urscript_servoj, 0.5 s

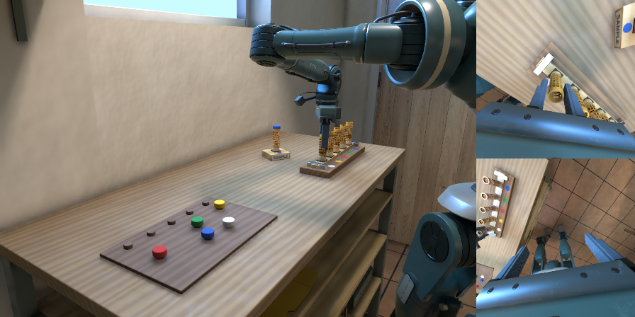R joints 115 35 -86 103 -65 103 -108, 399 -121 377, 0 0 -100, 0 -100 0, 110. L joints 91 59 -108 111 -96 73 -48, 418 270 99, 0 -1 -100, 98 -18 1, 31. Torso joints 479. Base. Camera -690 648 392, 95 -9 -29, -10 -100 0
servoj([2.0102, 0.6103, -1.4951, 1.7936, -1.1379, 1.7983, -1.8916]) # right
rq_move(0) # right
servoj([1.5870, 1.0369, -1.8793, 1.9310, -1.6674, 1.2824, -0.8463]) # left
rq_move(183) # left
set_torso([0.479])
set_base([0.000, 0.000, 0.0000])

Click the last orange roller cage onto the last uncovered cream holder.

servoj([1.6569, 1.0620, -1.8268, 1.9648, -1.5995, 1.3773, -0.8529]) # left
set_base([0.000, 0.000, 0.0001])
